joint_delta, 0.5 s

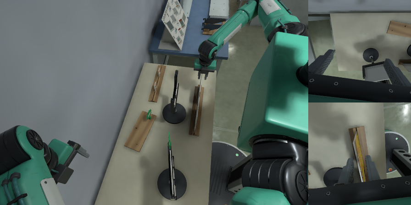R joints 57 75 -86 136 -116 78 143, 344 -318 174, -2 0 -100, -98 -18 2, 26. L joints 119 65 -100 98 105 -105 34, 544 423 516, 0 0 -100, 0 -100 0, 110. Torso joints 780. Base. Camera 273 397 996, 27 -46 -84, -91 -40 -8

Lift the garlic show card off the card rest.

R491484461471465466503496 L500500500500500499500500 B500500500
